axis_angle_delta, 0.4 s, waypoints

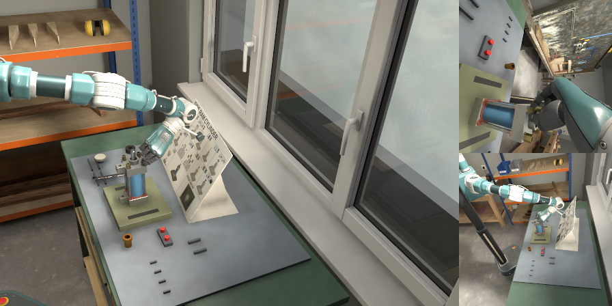R 387 -467 1000, -21 63 -75, -95 -31 1, 1, tips 12 34 124, 17 55 125, 7 45 62, -10 43 56, -22 42 51. Base. Camera -699 -1203 1920, 77 30 -56, 40 -91 6

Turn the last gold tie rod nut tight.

position: 0.0 -0.1 0.2; rotation: 0.03 0.03 -1.00 2.4; gripper: 0.0; thumb: 1.4 4.5 -2.7; index: 0.8 -3.8 -2.5; middle: 0.0 0.0 0.1; ring: 0.1 -0.1 0.1; little: 0.0 0.0 0.0
base: 0.0 0.0 0.0
